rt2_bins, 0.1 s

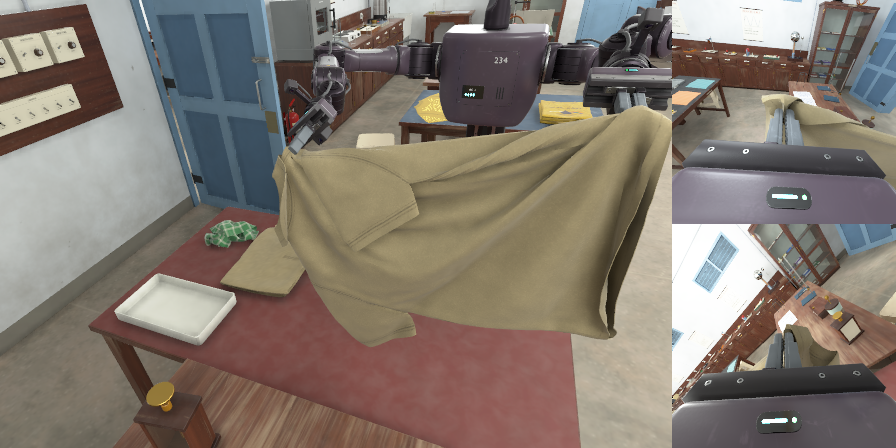R 788 -296 615, 98 3 -21, -11 -77 -63, 3. L 769 264 712, 98 3 -21, 3 -100 0, 4. Base. Camera 1441 125 932, -74 -38 -55, -41 91 -7

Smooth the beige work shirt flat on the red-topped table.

0 128 128 128 128 128 128 255 127 128 128 128 128 128 255 128 128 128
